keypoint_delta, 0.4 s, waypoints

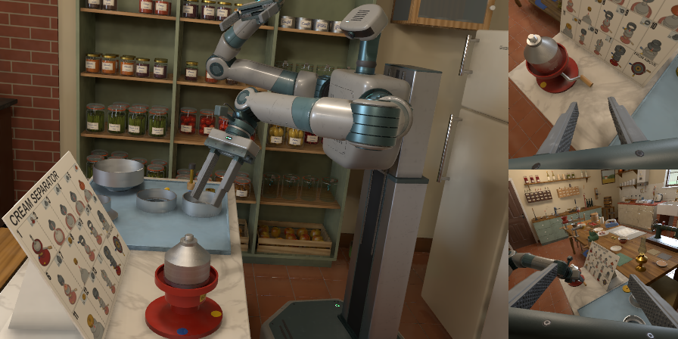R -37 4 1613, -35 33 -88, -86 27 44, 128. L -77 414 1139, -35 83 -42, -80 -3 60, 54. Base. Camera 601, 3 28 96, 100 -9 0

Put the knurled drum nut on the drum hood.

R500500501500500500499500499 L477518654524521522531522532 B500500500
